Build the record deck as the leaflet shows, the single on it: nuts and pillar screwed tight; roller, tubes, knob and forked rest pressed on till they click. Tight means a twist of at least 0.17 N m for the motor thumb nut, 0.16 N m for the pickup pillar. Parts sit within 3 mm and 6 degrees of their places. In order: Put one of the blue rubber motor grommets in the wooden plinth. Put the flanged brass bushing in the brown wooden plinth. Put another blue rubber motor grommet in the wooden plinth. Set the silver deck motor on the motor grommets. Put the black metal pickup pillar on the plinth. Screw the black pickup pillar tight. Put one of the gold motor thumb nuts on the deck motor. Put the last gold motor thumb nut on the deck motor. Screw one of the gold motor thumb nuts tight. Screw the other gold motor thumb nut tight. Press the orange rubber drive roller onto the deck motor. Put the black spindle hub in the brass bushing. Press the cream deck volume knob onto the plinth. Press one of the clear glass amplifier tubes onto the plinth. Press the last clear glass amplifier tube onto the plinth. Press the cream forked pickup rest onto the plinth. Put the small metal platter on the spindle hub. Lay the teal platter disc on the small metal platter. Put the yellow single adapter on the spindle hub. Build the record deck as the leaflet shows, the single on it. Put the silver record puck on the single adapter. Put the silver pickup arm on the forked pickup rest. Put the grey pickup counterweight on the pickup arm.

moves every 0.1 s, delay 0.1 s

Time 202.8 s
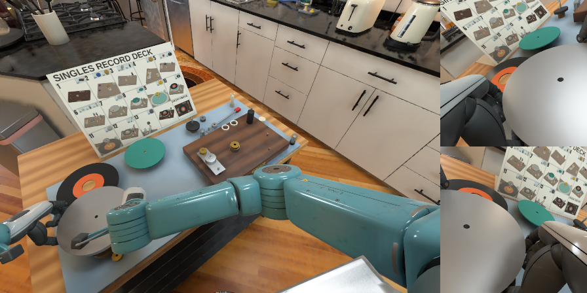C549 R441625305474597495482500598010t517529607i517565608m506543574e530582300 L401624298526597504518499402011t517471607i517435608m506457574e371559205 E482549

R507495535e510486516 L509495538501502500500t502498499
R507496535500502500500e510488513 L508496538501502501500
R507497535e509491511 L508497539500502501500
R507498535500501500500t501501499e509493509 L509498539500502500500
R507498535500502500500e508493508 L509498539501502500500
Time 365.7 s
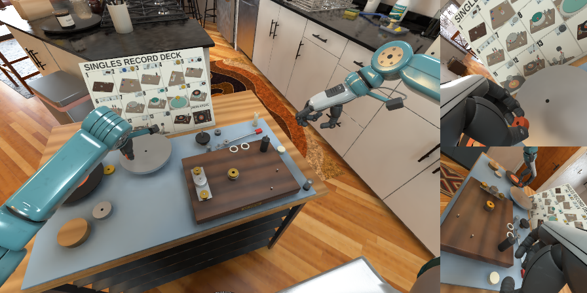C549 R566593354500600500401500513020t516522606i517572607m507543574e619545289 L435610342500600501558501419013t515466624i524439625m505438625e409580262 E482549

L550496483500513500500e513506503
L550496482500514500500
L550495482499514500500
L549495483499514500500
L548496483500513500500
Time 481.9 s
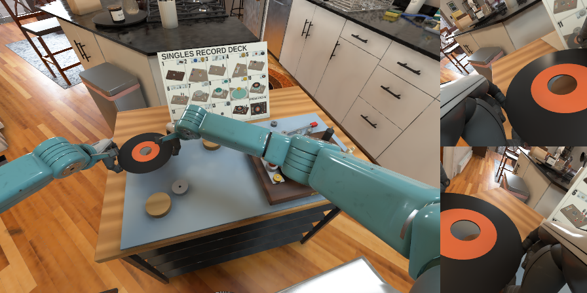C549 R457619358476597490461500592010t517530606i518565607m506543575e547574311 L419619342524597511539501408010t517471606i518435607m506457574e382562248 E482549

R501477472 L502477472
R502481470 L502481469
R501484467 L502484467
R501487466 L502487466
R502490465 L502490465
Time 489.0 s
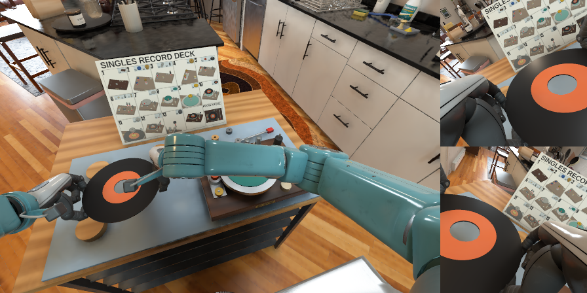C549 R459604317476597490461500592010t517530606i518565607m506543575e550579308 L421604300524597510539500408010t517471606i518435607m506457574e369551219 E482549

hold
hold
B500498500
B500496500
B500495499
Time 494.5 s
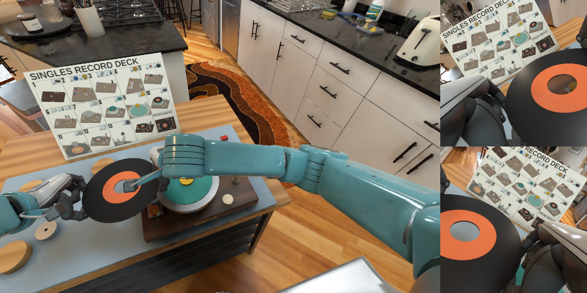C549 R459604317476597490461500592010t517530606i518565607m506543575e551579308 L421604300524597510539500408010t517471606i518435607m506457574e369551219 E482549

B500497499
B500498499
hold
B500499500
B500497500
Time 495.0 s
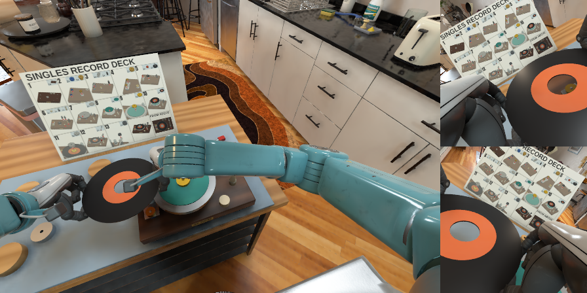C549 R459604317476597490461500592010t517530606i518565607m506543575e550579308 L421604300524597510539500408010t517471606i518435607m506457574e369551219 E482549

B500495499
B500494499
B500493499
B500492499
B500491498
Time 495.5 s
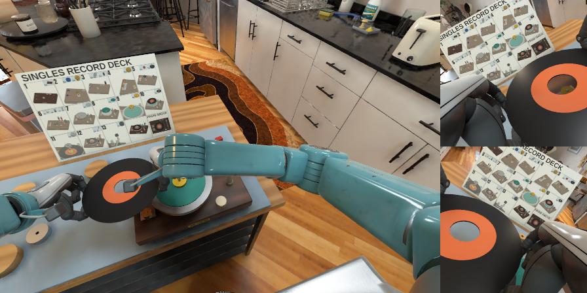C549 R459604317476597490461500592010t517530606i518565607m506543575e551579308 L421604300524597510539500408010t517471606i518435607m506457574e369551220 E482549

B500490498
B500490498
B500490498
B500491498
B500491498
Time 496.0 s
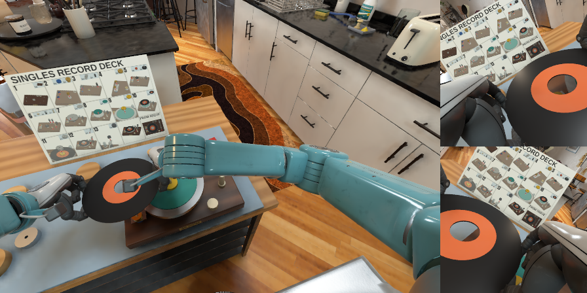C549 R459604317476597490461500592010t517530606i518565607m506543575e551579308 L421604300524597510539500408010t517471606i518435607m506457574e369551220 E482549

B500492498
B500493499
B500494499
B500495499
B500496499
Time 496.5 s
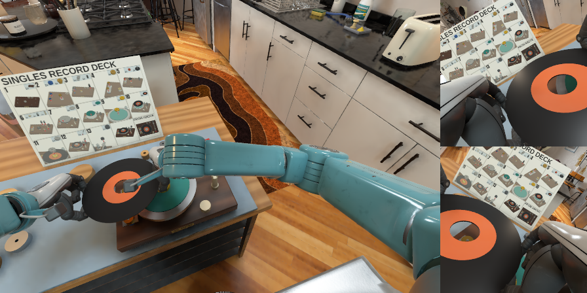C549 R459604317476597490461500592010t517530606i518565607m506543575e551579308 L421604300524597510539500408010t517471606i518435607m506457574e369551220 E482549

hold
hold
B500499500
B500497500
B500495499
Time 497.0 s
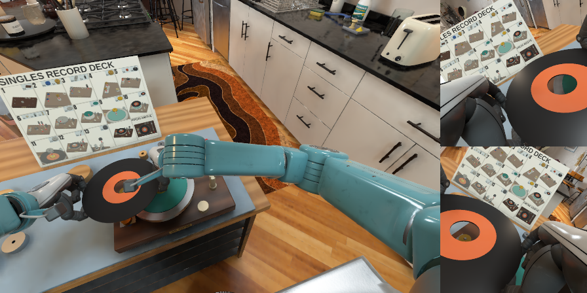C549 R459604317476597490461500592010t517530606i518565607m506543575e551579308 L422604300524597510539500408010t517471606i518435607m506457574e369551220 E482549

B500494499
B500493499
B500491498
B500490498
B500490498
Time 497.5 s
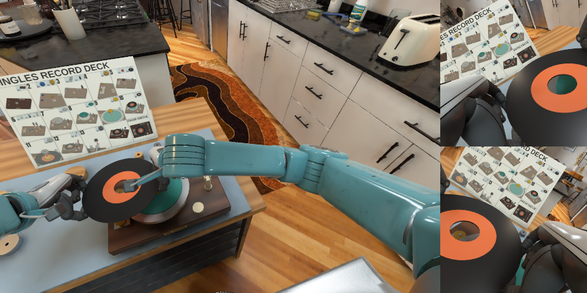C549 R459604317476597490461500592010t517530606i518565607m506543575e551579308 L422604300524597510539500408010t517471606i518435607m506457574e369551220 E482549

B500491498
B500491498
B500491498
B500491498
B500491499
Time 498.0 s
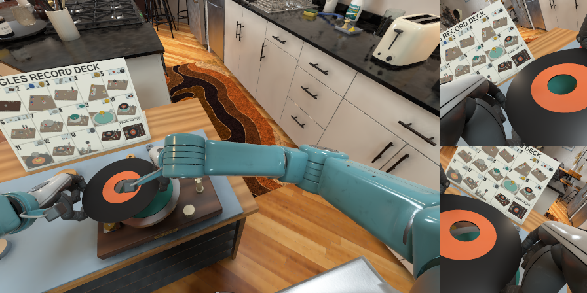C549 R459604317476597490461500592010t517530606i518565607m506543575e551579308 L421604300524597510539500408010t517471606i518435607m506457574e369551220 E482549

B500492499
B500494499
B500496499
B500497499
hold
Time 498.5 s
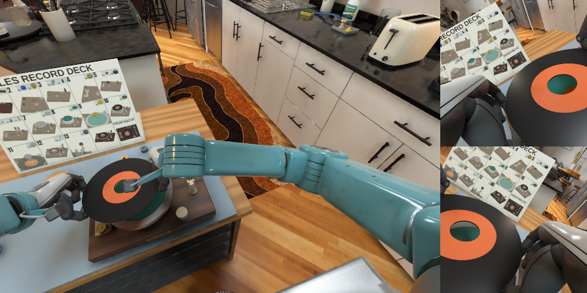C549 R459604317476597490461500592010t517530606i518565607m506543575e551579308 L421604300524597510539500408010t517471606i518435607m506457574e369551220 E482549

B500498500
B501494499
B501490498
B500490498
hold
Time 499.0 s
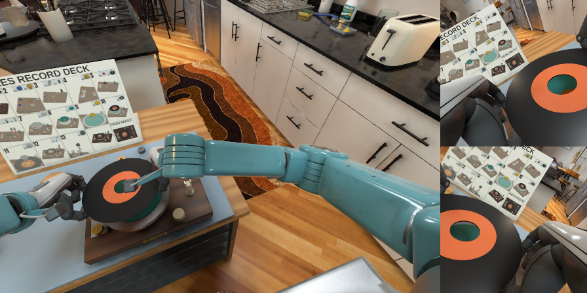C549 R459604316476597490461500592010t517530606i518565607m506543575e551579308 L421604300524597510539500408010t517471606i518435607m506457574e369551219 E482549

hold
hold
hold
hold
hold
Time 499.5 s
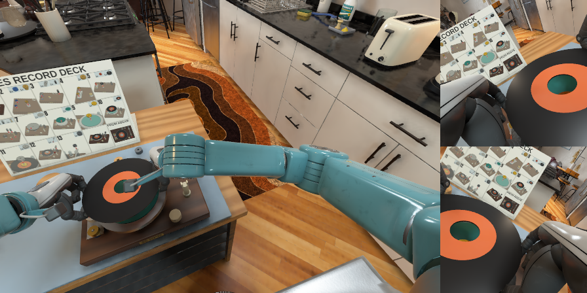C549 R459604317476597490461500592010t517530606i518565607m506543575e550579308 L421604300524597510539500408010t517471606i518435607m506457574e369551219 E482549

hold
hold
R501505500 L501505500
R502510500 L502510500
R502512501 L502512501
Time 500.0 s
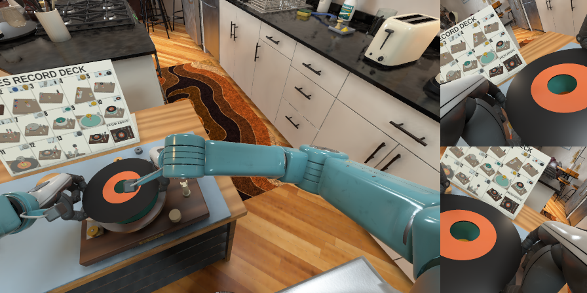C549 R460605316476597490461500592010t517530606i518565607m506543575e551580307 L422605300524597510539500408010t517471606i518435607m506457574e369552220 E482549

R502511501 L502511501
R502510501 L502510500
R502509501 L501509500
R501508500 L501508501
R501507500 L501507501
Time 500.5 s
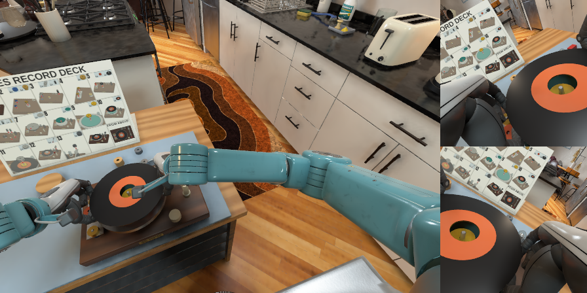C549 R461611317476597490461500592010t517530606i518565607m506543575e553582306 L422611301524597510539500408010t517471606i518435607m506457574e370555220 E482549

R501505500500501500500 L501505500
R501504500 L501504500
R502502501
R504501502
R505500502
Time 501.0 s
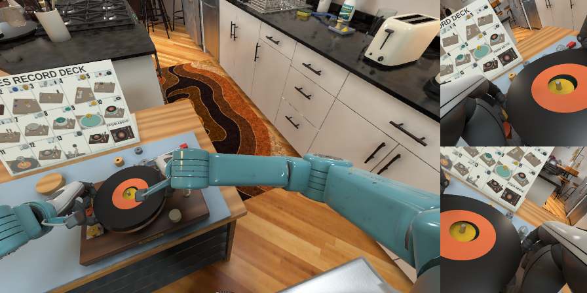C549 R461613317476597490462500592010t517530606i518565607m506543575e554583305 L423613301524597510539500408010t517471606i518435607m506457574e370556221 E482549

R506500502
R506500503
R506501502
R505502502 L499500500
R505502502 L498500499
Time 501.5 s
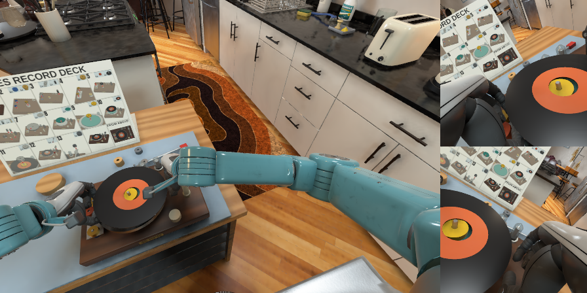C549 R465613318476597490462500592010t517530606i518565607m506543575e558583305 L423613301524597510539500408010t517471606i518435607m506457574e370556221 E482549

R504502501 L496500498
R503502500 L494500497
L493500497
R501501500 L493500497
hold
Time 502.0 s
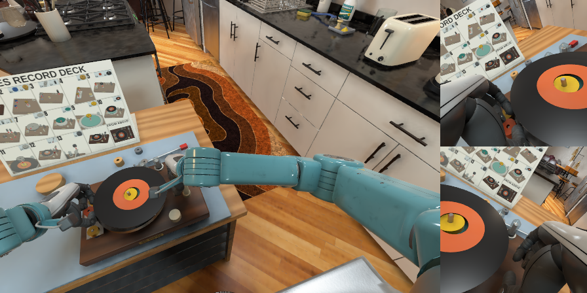C549 R466614319476597490462500592010t517530606i518565607m506543575e559583305 L420613300524597511539501408010t517471606i518435607m506457574e369554218 E482549

L498500500499500500500
hold
L500500500
hold
hold
hold
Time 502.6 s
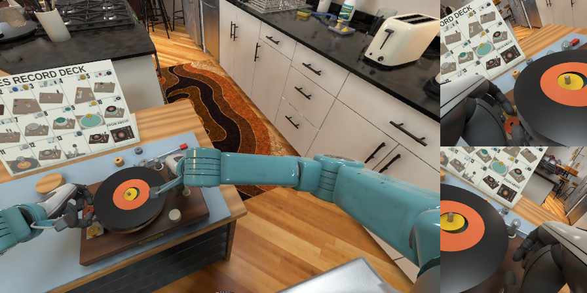C549 R466614319476597490462500592010t517530606i518565607m506543575e559583305 L419613299524597510539500408010t517471606i518435607m506457574e369554218 E482549

R499500500
hold
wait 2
R495501498500499501500
R490501497
R491500497
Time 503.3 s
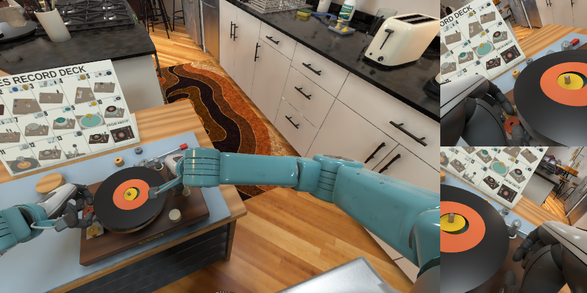C549 R465615318476596490461500592010t517530606i518565607m506543575e557584305 L419613299524597510539500408010t517471606i518435607m506457574e369554218 E482549

R494499498
R496498498e496497503
R497498498
R497498499
R497498499 L500500500
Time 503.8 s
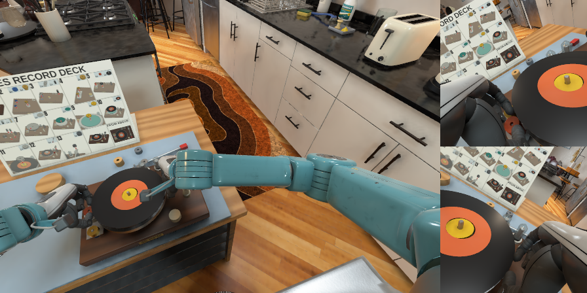C549 R462614317476596490461500592010t517530606i518565607m506543575e555583305 L419613299524597510539500408010t517471606i518435607m506457574e369554218 E482549

Rt501500500
R499499500
R502499501t502499500
R505499502
Rt501500500
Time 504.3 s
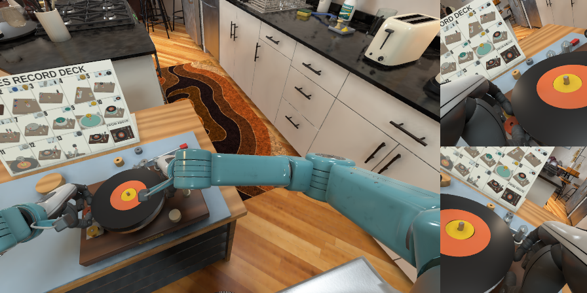C549 R462613317475596490461500592010t518529606i518565607m506543575e556583306 L419613299524597510539500408010t517471606i518435607m506457574e369554218 E482549

hold
hold
R500493501500499499500 L499492500500502500500
R499487502500497499500 L498483500500504501500
R496488505502493497500 L496481500500508502500
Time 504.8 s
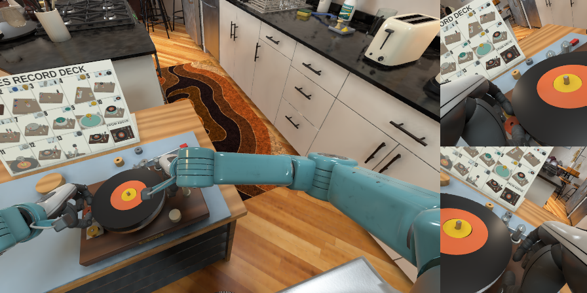C549 R463611318476597490460500592010t518529606i518565607m506543575e556582307 L419610299524597509537500407010t517471606i518435607m506457574e369552217 E482549

R494492508503489495500 L494484499499512503500
R492495510503486494500 L492487500499515503500
R491496510503485494500 L491488500499517503500
R491497511504485494500 L491489499499518504500
R492498511505485494500 L491490499499517504500
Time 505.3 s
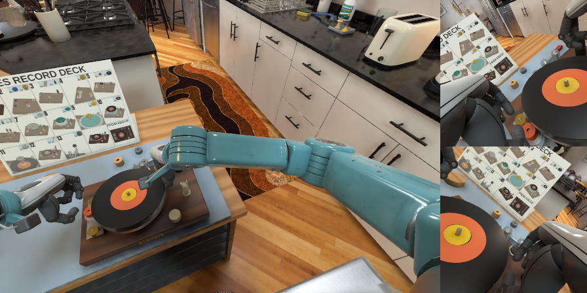C549 R459608322488599491440500580010t518529606i518565607m506543575e552575312 L415603299520598502512500401010t517471606i518435607m506457574e367546213 E482549

R492498510505485495500 L491491499500517504500
R492499510505485495500 L491492499500517504500
R493499509505486496500 L491493499500518504500
R494500507504489497500 L492493499501518504500
R497500504503494498500 L492492499501517503500
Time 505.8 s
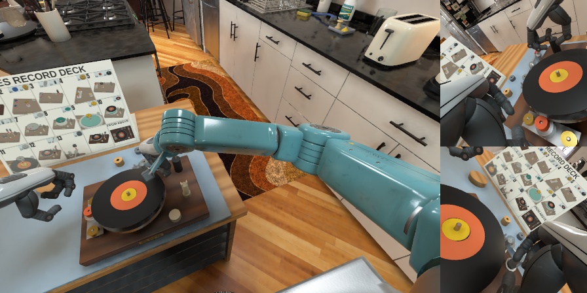C549 R456607328499600498421500561010t518529606i518565607m506543575e548569314 L410598298512599497480500402010t517471606i518435607m506457574e367543211 E482549

L491493498501517503500
L491494498502518504500
L491494499502518504500
L491494499502517504500
L492494498502517504500
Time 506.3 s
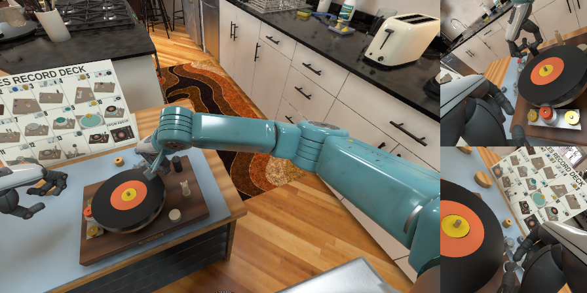C549 R455607329500600500419500559010t518529606i518565607m506543575e548569314 L405594297505600498450500414010t517471606i518435607m506457574e367542211 E482549

L493495498501515503500e500497504
L494496499501513502500e500497504
L496498499501508501500e500498502
hold
hold
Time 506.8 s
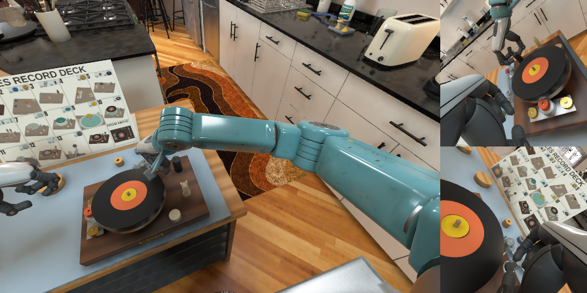C549 R455607329500600500419500559010t518529606i518565607m506543575e548569314 L402593297500600500432500427010t517471606i518435607m506457574e367541212 E482549

hold
R500507500
R501515500e502503499
R501517500
R501514500
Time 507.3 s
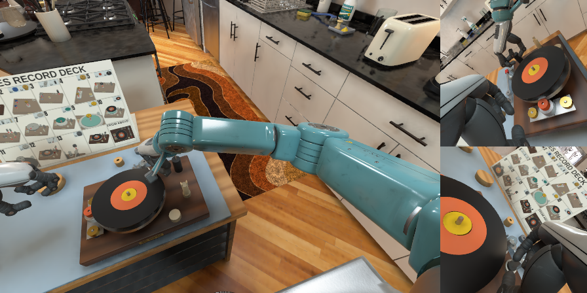C549 R455611329500600500419500559010t518529606i518565607m506543575e548570314 L402593297500600500432500426010t517471606i518435607m506457574e367541212 E482549

R499508498
R498503497
R497499497
R498498497
R498497498
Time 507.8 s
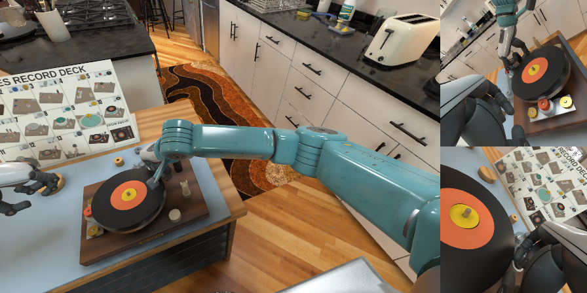C549 R455614328500600500419500559010t518529606i518565607m506543575e548571313 L402592297500600500432500426010t517471606i518435607m506457574e367541212 E482549

R498498498
hold
R500499499
R502499501
R503499504
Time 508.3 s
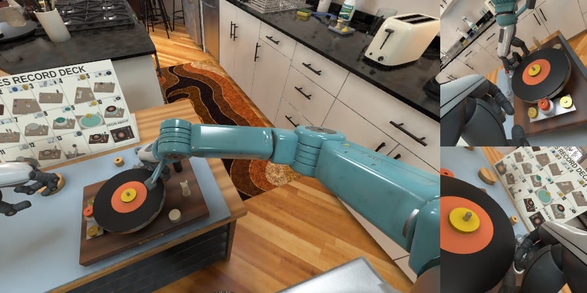C549 R454613327500600500419500559010t517529606i518565607m506543575e548571313 L402592297500600500432500426010t517471606i518435607m506457574e367541212 E482549

hold
R501500502
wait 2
Li500500501
Lt500502504i500497505m500500504
Lt501513514i498484515m499495523
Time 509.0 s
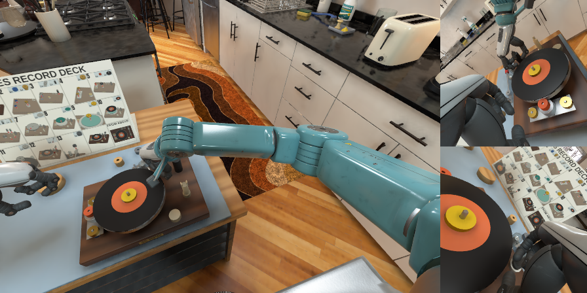C549 R455613328500600500419500559010t518529606i518565607m506543575e548571314 L402592297500600500432500426011t517472607i518434609m506457575e367541212 E482549

Lt501525518i502470517m499471544
Lt499534512i505466509m500448543
Lt499528503i505481502m499450525
Lt497515498i505491498m502464506
Lt498506498i503497499m501483500
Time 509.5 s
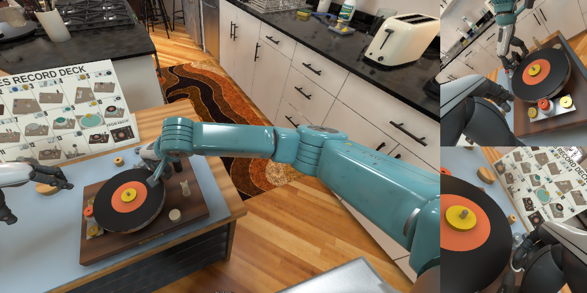C549 R455613328500600500419500559010t518529606i518565607m506543575e548571314 L402592297500600500432500426096t517510624i522397625m505402626e367541212 E482549

Li502497499
hold
hold
hold
hold
R502492500500499500500 L491502497500502500500t500489502i500506501m500505500
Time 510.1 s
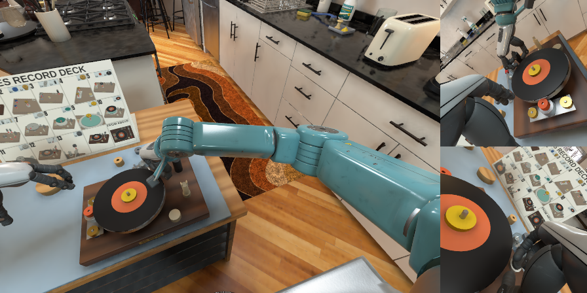C549 R455613328500600500419500559010t518529606i518565607m506543575e548571314 L402592297500600500432500426096t515512623i524396625m506394625e367541212 E482549

R506484500500498500500 L481504493500504500500t500483502i500511501m500511500
R518480499500495500500 L472507489500506500500t500484501i500510500m500512500
R532480498500491500500 L465509487500508500500t500490500i500506499m500512500
R545481497499488500500 L459511485500510501500t500497500i500507499m500510500
R551483497499486499500 L456513484500511501500t500498500i500503500m500505500
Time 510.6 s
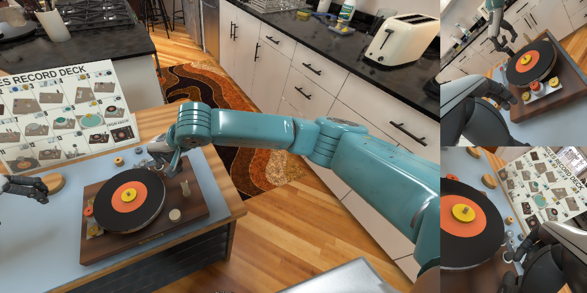C549 R468603328500600501412499548010t518529606i518565607m506543575e562566316 L386596291500600500424500436068t516494625i523410626m506411625e367540207 E482549

R553485496499485499500 L455516484499511500500i500503500m500503500
R554486496499484500500e557481492 L455518484499510500500t500497500i500499500
R555488496499484500500 L457520484500510501500t500490500i500503500m500504500
R555488497499485500500 L458522484500510501500t500501500i500499500m501500500
R551490496499486500500 L460525486500510501500t500494500i500504500m500504500
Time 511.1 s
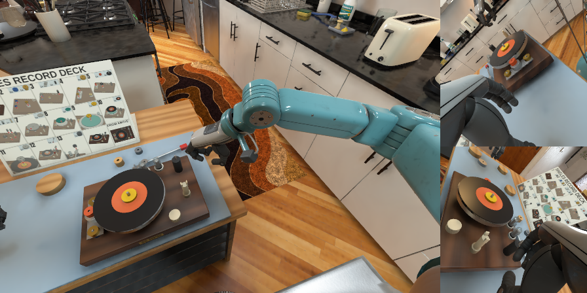C549 R497596326500600501402500522010t518529606i518565607m506543575e591557311 L362607282500600500413501451059t516488625i523413626m506415625e367544211 E482549

R547491497499487500500 L464528487499509501500t499504500i500501500m500499500
R539493498499489499500 L472530490499507501500
R529495498499491499500 L480529493499505501500
R516498499 L488525496e504509518
L494519498500501501500
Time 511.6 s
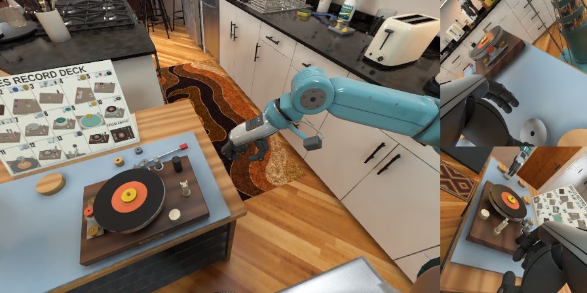C549 R515593324500600500400500505010t518529606i518565607m506543575e606551302 L349622277501600500408500461062t515491625i523414626m506414625e369552222 E482549

R501500501500500500500 L497510500
L500504500
R500500500
L500500500
hold
L500503502
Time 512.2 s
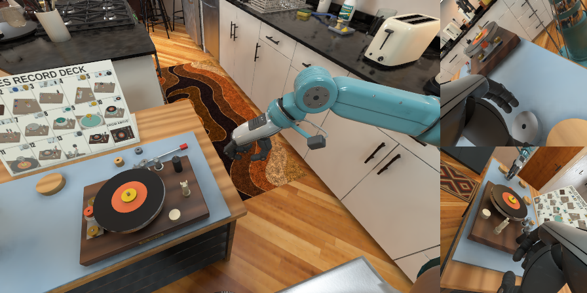C549 R515593324500600500400500505010t518529606i518565607m506543575e606551302 L349624277500600500408500462062t515491625i523414626m506414625e370552223 E482549

L501506502
L501508501
L500509500t500499500i500501500m500503500
L500508501t500493500i500507500m500508500
L500506501t500490500i500510500m500511500
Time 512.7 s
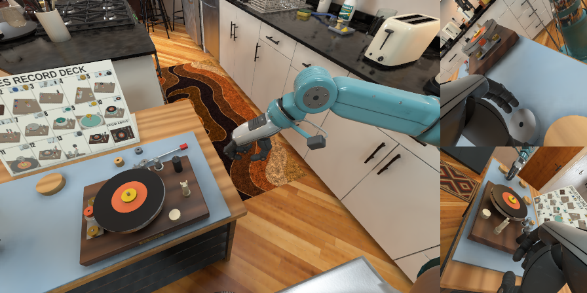C549 R515593324500600500400500505010t518529606i518565607m506543575e606551302 L349628277500600500408500462061t515491625i523415626m506416625e371555226 E482549

L500503500t500491500i500510500m500505500
Lt500497500i500505500m500504500
Lt500501500i500501500m500501500
Lt501492499i500505499m500505499
Lt502481496i499510498m500509497
Lt502477495i499512498m500511497
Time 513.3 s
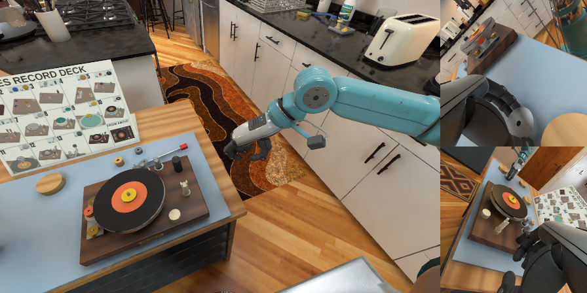C549 R515593324500600500400500505010t518529606i518565607m506543575e606551302 L349629277500600500408500462041t515481625i523425625m506425625e371555226 E482549

L500499500t501479495i499512498
L501492500t501477494i499513497m500512496
L503484501
L512476504
L523472508t502476494m499511497
L534472511
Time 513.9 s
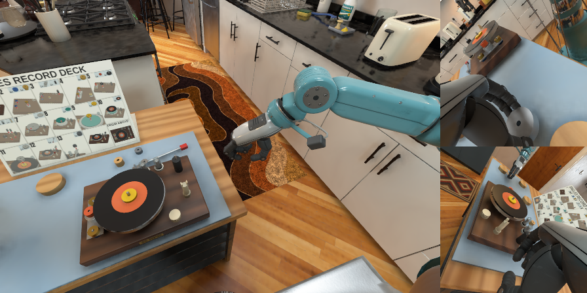C549 R515593324500600500400500505010t518529606i518565607m506543575e606551302 L352622279500600500408500462041t515481624i524426625m507426625e369550219 E482549

L541474514
L545476515
L546479515
L547481516e499494499
L548482517e499494504
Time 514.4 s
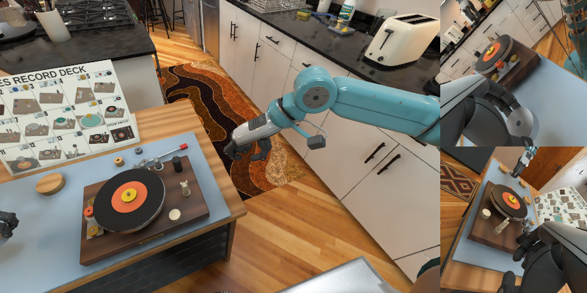C549 R515593324500600500400500505010t518529606i518565607m506543575e606551302 L375609286499600500408499462040t515481624i524426625m506426625e367545214 E482549

L548484516
L548485516
L548486516
L549487517
R500500500 L549487517
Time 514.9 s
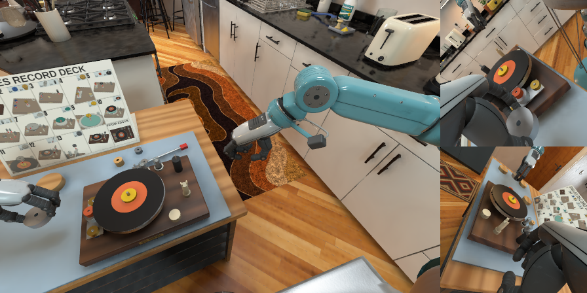C549 R515592324500600500400500505010t518529606i518565607m506543575e606551302 L401601295499600500408499462040t515481624i524426625m506426625e368545221 E482549

L549487516e505500526
L549489516e506499528
L549490517
L548491516
L544492515
